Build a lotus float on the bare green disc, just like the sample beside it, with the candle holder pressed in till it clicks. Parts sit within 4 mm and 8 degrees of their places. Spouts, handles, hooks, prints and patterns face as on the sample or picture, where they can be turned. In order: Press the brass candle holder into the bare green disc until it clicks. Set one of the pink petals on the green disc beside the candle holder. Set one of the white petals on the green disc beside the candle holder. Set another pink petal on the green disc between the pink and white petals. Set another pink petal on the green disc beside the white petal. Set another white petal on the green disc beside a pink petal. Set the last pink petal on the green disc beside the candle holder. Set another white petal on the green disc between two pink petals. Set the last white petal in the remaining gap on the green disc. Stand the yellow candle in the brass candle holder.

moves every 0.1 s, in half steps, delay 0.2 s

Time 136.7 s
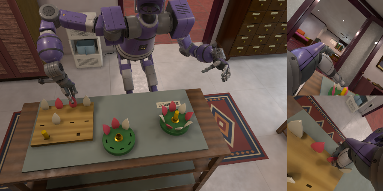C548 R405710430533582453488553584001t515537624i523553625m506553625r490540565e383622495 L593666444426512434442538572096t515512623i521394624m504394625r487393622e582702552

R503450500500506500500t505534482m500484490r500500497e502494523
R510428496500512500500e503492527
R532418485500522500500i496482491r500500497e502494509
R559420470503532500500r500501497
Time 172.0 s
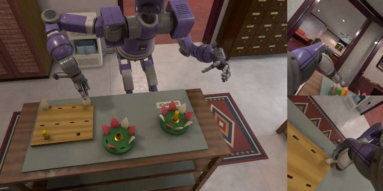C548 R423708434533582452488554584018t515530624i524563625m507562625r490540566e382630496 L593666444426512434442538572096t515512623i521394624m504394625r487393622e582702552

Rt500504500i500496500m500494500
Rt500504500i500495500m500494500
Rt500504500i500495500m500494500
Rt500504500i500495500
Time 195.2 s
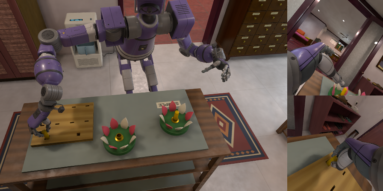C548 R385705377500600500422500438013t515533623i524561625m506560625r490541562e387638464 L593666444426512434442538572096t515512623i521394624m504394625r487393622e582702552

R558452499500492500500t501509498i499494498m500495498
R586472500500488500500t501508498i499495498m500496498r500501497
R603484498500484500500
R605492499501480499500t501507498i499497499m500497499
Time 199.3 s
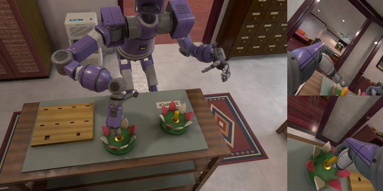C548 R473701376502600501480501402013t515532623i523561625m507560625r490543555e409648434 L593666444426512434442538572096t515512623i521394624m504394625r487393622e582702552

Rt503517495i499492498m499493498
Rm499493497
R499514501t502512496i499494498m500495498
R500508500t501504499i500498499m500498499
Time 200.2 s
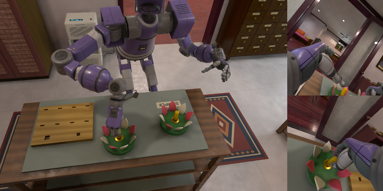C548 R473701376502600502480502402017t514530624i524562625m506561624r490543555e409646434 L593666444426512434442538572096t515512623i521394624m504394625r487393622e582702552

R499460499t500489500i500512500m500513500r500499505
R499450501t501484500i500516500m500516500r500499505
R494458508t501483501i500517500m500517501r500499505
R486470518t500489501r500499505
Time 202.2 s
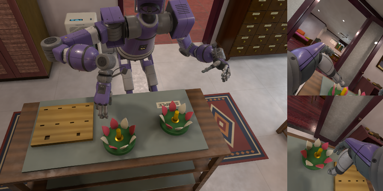C548 R461680392502600502480502402062t515508624i524585625m506585625r490540566e396638447 L593666444426512434442538572096t515512623i521394624m504394625r487393622e582702552

hold
hold
hold
hold
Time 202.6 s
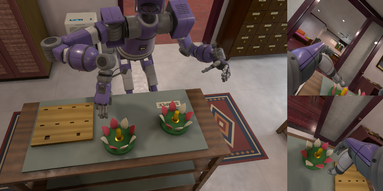C548 R461680392502600502480502402062t515508624i524585625m506585625r490540566e396638447 L593666444426512434442538572096t515512623i521394624m504394625r487393622e582702552

done
